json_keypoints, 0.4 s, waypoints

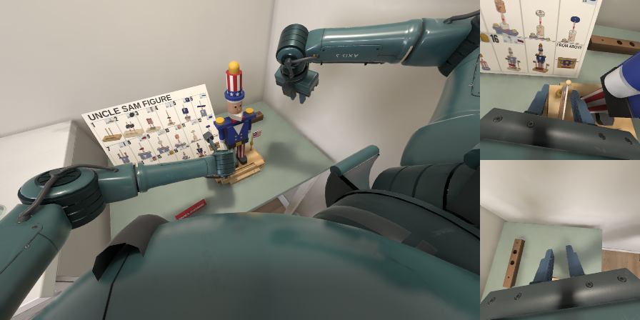R 441 -449 283, 18 -54 -82, -95 -32 0, 25. L 497 -150 79, 70 -12 -71, -18 -98 0, 42. Base. Head -29 52. Camera 96 -36 576, 54 -30 -78, -48 -88 0
{"right": {"points": [420.1, -383.9, 381.8, 462.4, -441.7, 283.0, 420.1, -455.8, 283.2]}, "left": {"points": [413.0, -134.9, 163.5, 491.3, -180.1, 78.7, 502.2, -119.1, 78.9]}, "base": [0.0, 0.0, 0.000], "head": [-0.500, 0.901]}

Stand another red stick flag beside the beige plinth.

{"right": {"points": [420.4, -383.9, 381.8, 462.7, -441.7, 283.0, 420.4, -455.8, 283.2]}, "left": {"points": [413.6, -135.1, 162.9, 495.5, -160.6, 78.3, 499.3, -139.0, 78.3]}, "base": [-0.1, -0.2, 0.000]}
